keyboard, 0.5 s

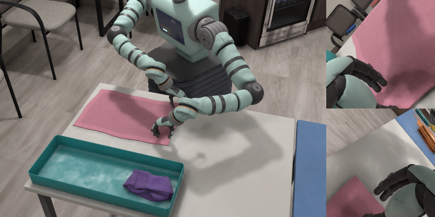R 61 1043 1250, 0 100 0, 95 0 -31, 33, tips 13 17 105, 18 62 106, 4 62 105. L -2 1043 1071, 0 100 0, 95 0 -31, 34, tips 13 -16 105, 18 -62 105, 4 -63 106. Base. Camera 1072, 0 64 76, 100 0 0

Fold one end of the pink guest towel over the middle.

R> d3 f12 w6 q1 x1 L> a1 f10 s1 x1
